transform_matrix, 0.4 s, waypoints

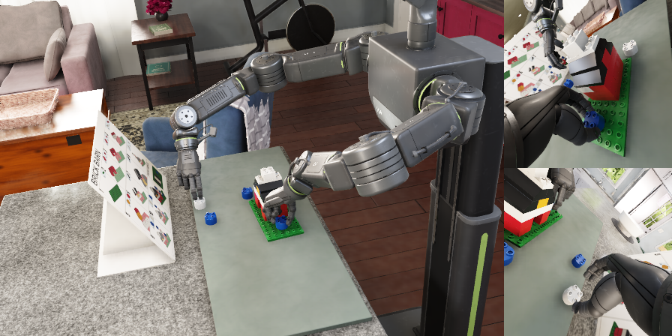R 628 -130 66, 0 0 -100, 11 99 0, 45, tips 13 11 104, 20 68 105, 5 68 105, -8 34 55, -18 33 50. L 436 55 47, 0 0 -100, -75 66 0, 25, tips 13 -21 104, 20 -59 105, 5 -58 105, -8 -36 47, -19 -35 43. Base. Camera 670 1156 853, -13 -86 -50, -97 21 -9
right matrix: -0.994 0.111 -0.002 0.628 0.111 0.994 0.003 -0.130 0.002 0.003 -1.000 0.066; gripper: 0.045; thumb: 0.013 0.011 0.104; index: 0.020 0.068 0.105; middle: 0.005 0.068 0.105; ring: -0.008 0.034 0.055; little: -0.018 0.033 0.050
left matrix: -0.663 -0.749 0.004 0.436 -0.749 0.663 0.002 0.055 -0.004 -0.001 -1.000 0.047; gripper: 0.025; thumb: 0.013 -0.021 0.104; index: 0.020 -0.059 0.105; middle: 0.005 -0.058 0.105; ring: -0.008 -0.036 0.047; little: -0.019 -0.035 0.043
base: 0.000 0.000 0.000

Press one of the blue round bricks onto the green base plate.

right thumb: 0.013 0.011 0.105; index: 0.019 0.068 0.105; ring: -0.008 0.034 0.054
left matrix: -0.631 -0.776 0.009 0.437 -0.776 0.631 0.009 0.056 -0.012 -0.001 -1.000 0.044; gripper: 0.010; thumb: 0.015 -0.038 0.099; index: 0.019 -0.049 0.102; middle: 0.005 -0.050 0.102; little: -0.018 -0.036 0.043
